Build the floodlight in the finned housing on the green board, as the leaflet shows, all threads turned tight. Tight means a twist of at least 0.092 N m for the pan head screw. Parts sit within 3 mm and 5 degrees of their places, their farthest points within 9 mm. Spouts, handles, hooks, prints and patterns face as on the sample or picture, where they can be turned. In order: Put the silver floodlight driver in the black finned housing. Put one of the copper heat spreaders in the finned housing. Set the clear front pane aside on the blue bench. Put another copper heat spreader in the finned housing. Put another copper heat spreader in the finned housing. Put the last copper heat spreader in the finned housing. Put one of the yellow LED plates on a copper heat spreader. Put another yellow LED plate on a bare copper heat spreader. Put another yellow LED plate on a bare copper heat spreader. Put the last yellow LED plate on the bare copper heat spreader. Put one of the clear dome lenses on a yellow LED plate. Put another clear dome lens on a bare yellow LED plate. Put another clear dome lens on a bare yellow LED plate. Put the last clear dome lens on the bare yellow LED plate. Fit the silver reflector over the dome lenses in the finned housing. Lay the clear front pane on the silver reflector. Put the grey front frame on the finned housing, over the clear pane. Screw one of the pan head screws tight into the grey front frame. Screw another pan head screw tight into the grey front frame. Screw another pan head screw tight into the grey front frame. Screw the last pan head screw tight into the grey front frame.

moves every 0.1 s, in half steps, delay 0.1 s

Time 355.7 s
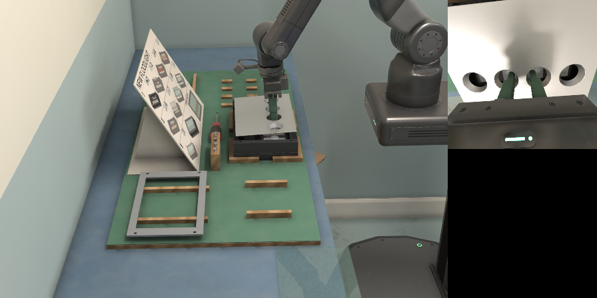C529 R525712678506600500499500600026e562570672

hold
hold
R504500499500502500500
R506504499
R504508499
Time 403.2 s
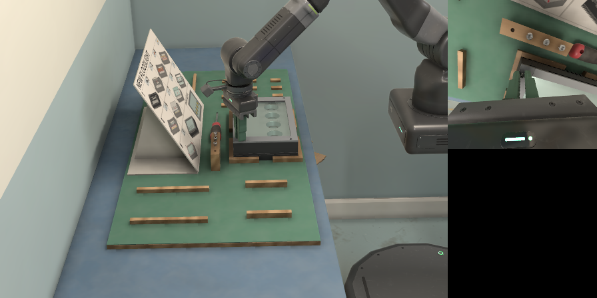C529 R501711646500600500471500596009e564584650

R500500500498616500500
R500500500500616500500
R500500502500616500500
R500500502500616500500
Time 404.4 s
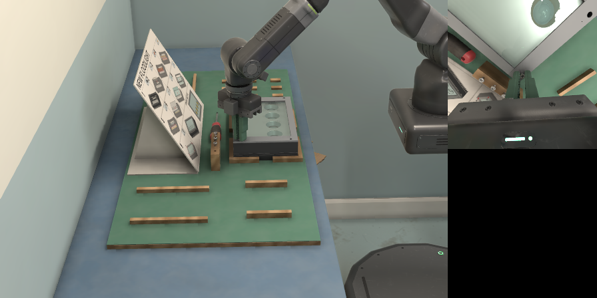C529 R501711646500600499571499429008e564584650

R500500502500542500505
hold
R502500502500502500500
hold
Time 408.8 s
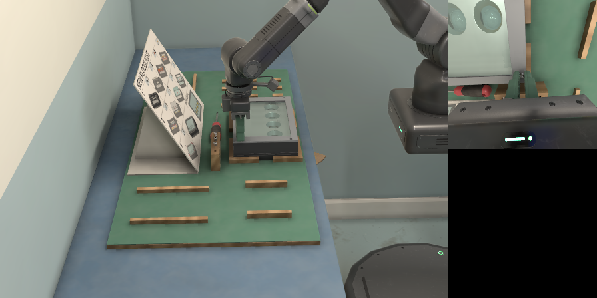C529 R501711646500600500498500400008e564584650

R502500502500608500500
R502500502500616500500
R502500502500616500500
R502500500500616500500
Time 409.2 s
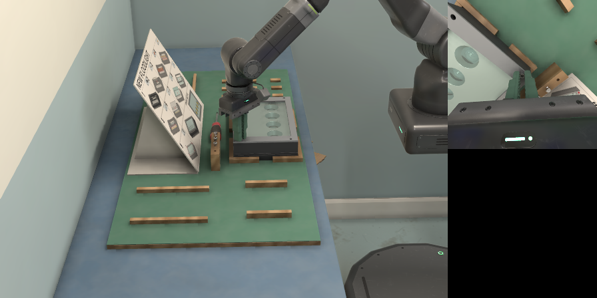C529 R501711646500600500426500433008e564584650

R500500500500616500500
R500500500500616498500
R500500500500618500500
R500500500500618500500
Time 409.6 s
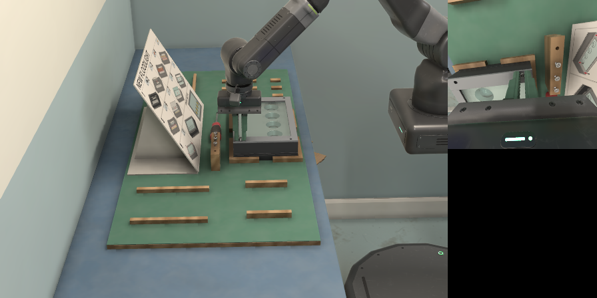C529 R501711646500600500401500516008e564584650

R500500500500616500500
R500500500498616500500
R500500500498616500500
R500500500500616500500
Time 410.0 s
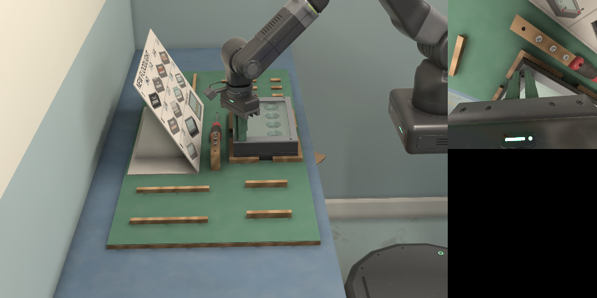C529 R501711646500600500450500587008e564584650

R500500500500618500500
R500500500500618500500
R500500502500616500500
R500500502500616500500
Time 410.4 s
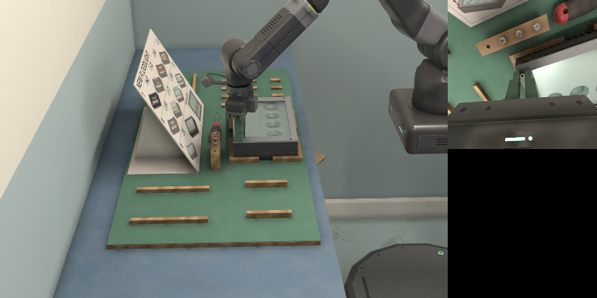C529 R501711646501600500537500593008e564585650

R500500502500616502500
R500500502500616502500
R500500502500618500500
R500500502500618500500
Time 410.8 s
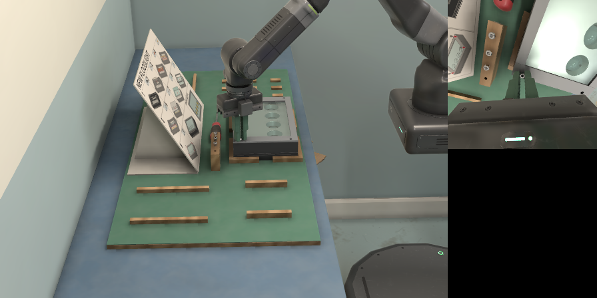C529 R501711645500600500595500530008e564584650

R500500502500616500500
R500500502500616500500
R500500502500614500500
R500500502500598500500
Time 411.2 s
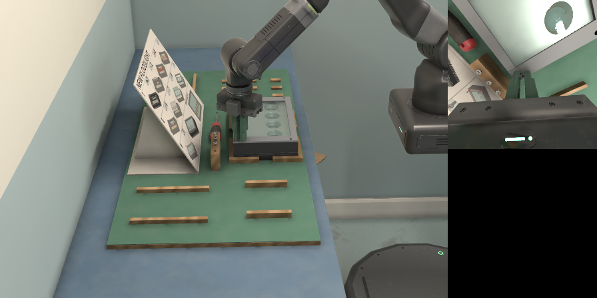C529 R501711645500600500583500445008e564584650

R500500502500574500510
R500500502500540500506
R500500502500514500500
hold
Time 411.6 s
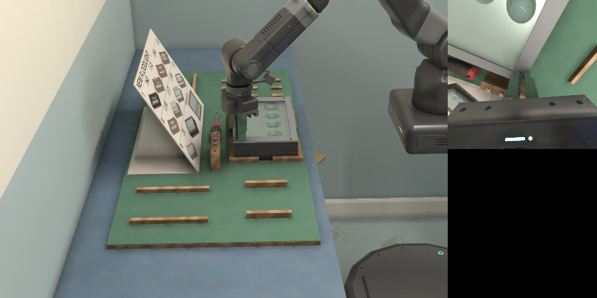C529 R501711645500600500550500414014e564584650

R502500502500494500500
R502496502500470500500
R502496502500440500500
R502496502500412500500
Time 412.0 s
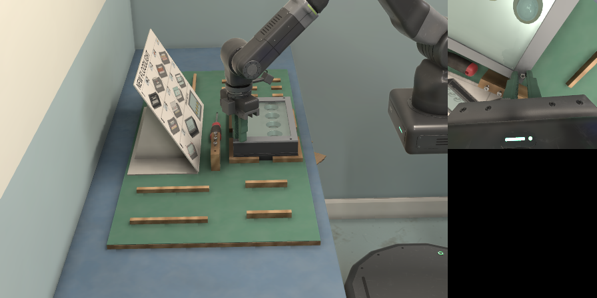C529 R501711646500600500563500422014e564585650

R502498500500392502500
R502498500500384502500
R502498502500384500500
R500498502500384500500
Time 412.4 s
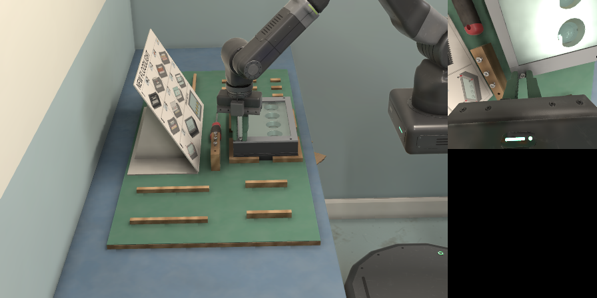C529 R501711646500600500600500493014e564584650

R500500502500382500500
R502500502500382500500
R502498502500384500500
R502498500500384500500
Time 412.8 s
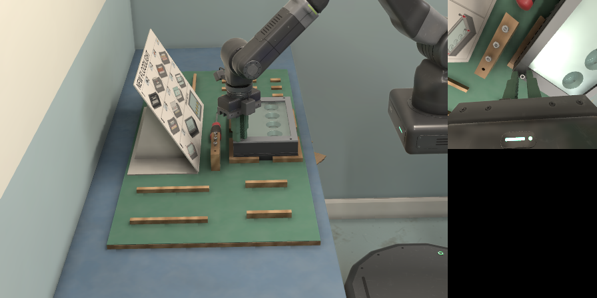C529 R501711646500600500568500573014e564584650

R502498500500384500500
R502498502500384500500
R502498502500382500500
R502498502500382500500
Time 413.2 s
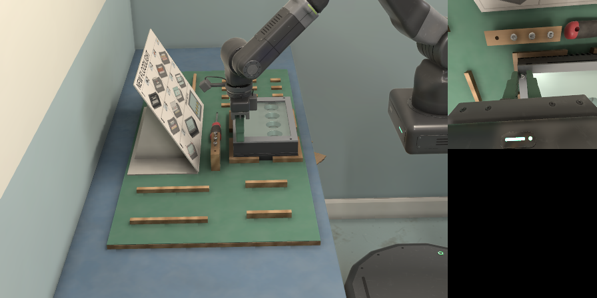C529 R501711646500600500486500599014e564584650

R502498502500384500500
R502498502500384500500
R500498500500382502500
R500500500500382502500
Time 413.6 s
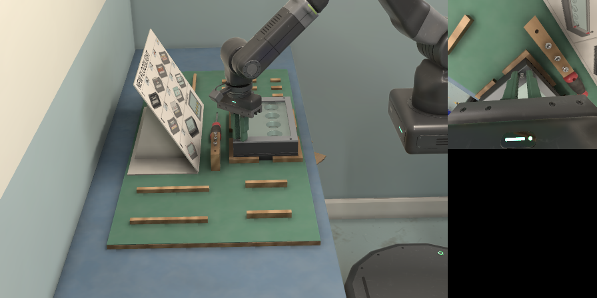C529 R501711646500600500414500551014e564584650

R502500502500384500500
R502498502500384500500
R502498502500384500500
R502498502500384500500
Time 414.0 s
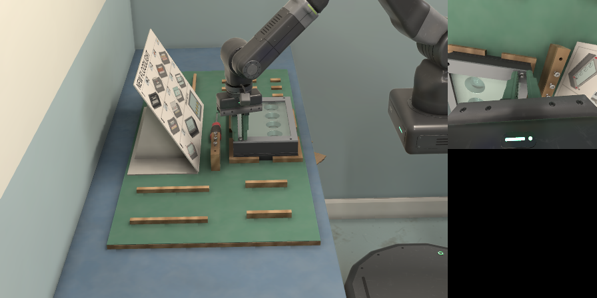C529 R501711646500600500406500465014e564584650

R502498500500382500500
R502498500500382500500
R502498502498386500500
R502500502498404500500
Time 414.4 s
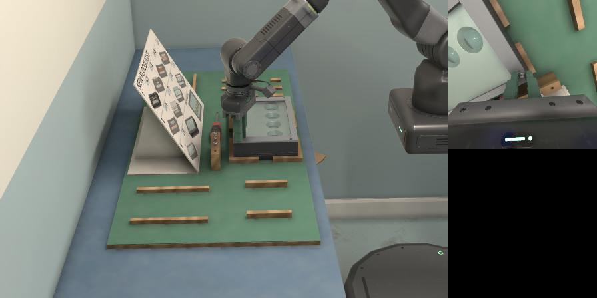C529 R501711646500600500469500405014e564584650

R500500502500426502486
R502500502500458502500
hold
hold
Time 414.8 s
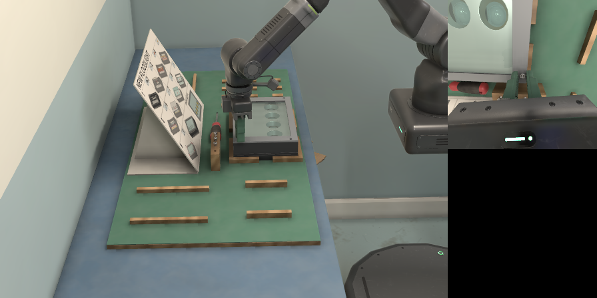C529 R501711646500600500514500401014e564584650

R500498502500500500500
hold
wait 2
R500500502500530500500
R500500502500564500500
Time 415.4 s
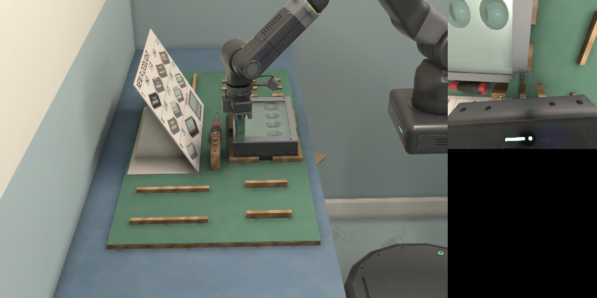C529 R501711646500600500514500401008e564584650

R500500502500590500500
R500500502500608500500
R500500502500616500500
R500500502500618500500
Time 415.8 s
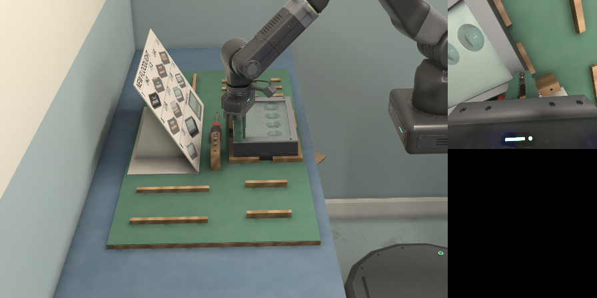C529 R501711646500600500453500412008e564585650

R500500502500618500500
R500500502500618500500
R500500502500620500500
R500500502500620500500
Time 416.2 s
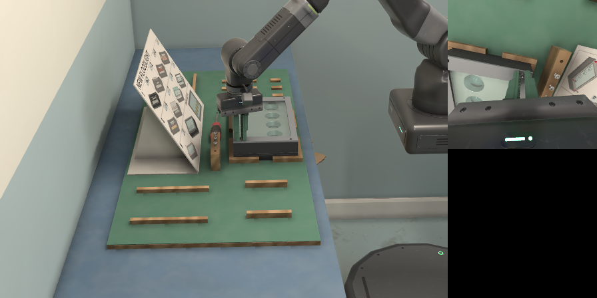C529 R501711646500600499402500481008e564584650

R500498502500618500500
R500498502500618500500
R500498502500618500500
R500498502500618500500
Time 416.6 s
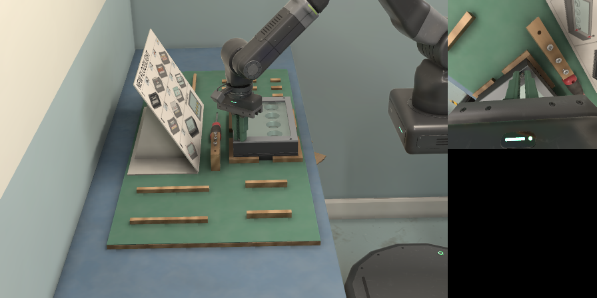C529 R501711646500600500424500565008e564584650

R500498502500618500500
R500498502500618500500
R500498502500620500500
R500498502500620500500
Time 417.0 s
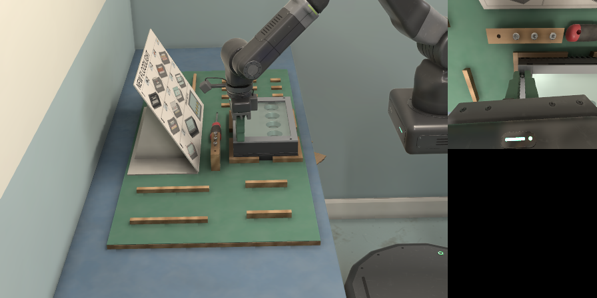C529 R501711646500600500503500600008e564585650

R500498502500618500500
R500498502500618500500
R500498502500618500500
R500498502500618500500
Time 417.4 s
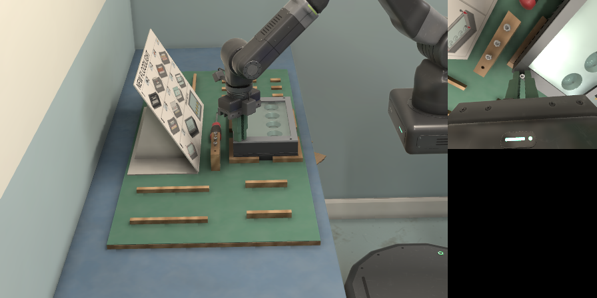C529 R501711646500600500580500560008e564585650

R500498502500618500500
R500498502500620500500
R500498502500620500500
R500498502500614500500
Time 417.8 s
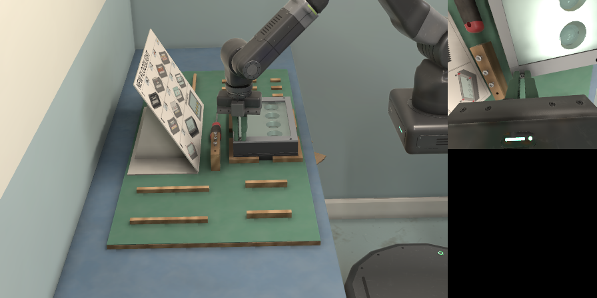C529 R501711646500600500597500475008e564585650

R500498502500598500500
R500498502500576500510
R500498502500542500506
R500498502500514500500
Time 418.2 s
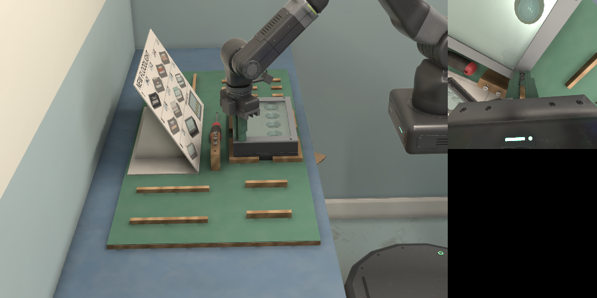C529 R501711646500600499555499417008e564585650

hold
R502500502500496500500
R502498500500472502500
R502496500500440502500
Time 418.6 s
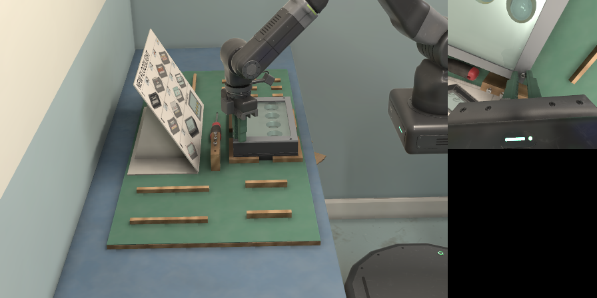C529 R501711646500600499551499414014e564585651

R502496502500412500500
R502498502500394500500
R502498502500386500500
R502498500500384500500
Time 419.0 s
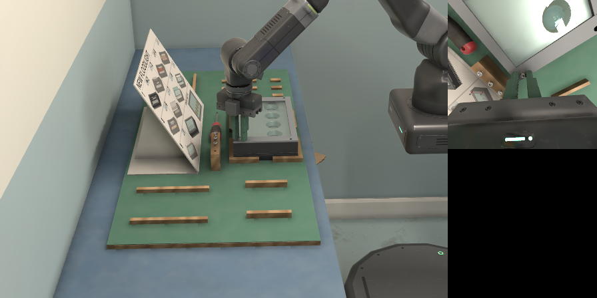C529 R501711646500600500591500459014e564584650

R502498500500384500500
R502498502500384500500
R502498502500384500500
R502498502500384500500
